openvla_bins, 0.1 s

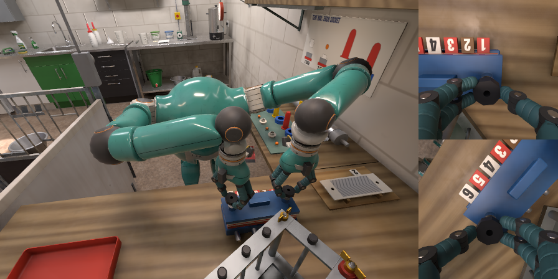R 60 156 514, 6 79 61, 76 36 -54, 27, tips 0 -22 145, 12 22 146, -12 21 146. L 223 139 525, 4 80 60, 100 -8 4, 27, tips 0 22 145, 12 -21 146, -12 -22 147. Base. Camera 552, -5 -80 -60

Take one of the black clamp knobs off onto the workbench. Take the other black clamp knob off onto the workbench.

129 122 125 128 133 131 24 128 128 128 128 128 128 128 128 128 128 123 125 128 130 130 24 128 128 128 128 128 128 128 128 128 128 128 128
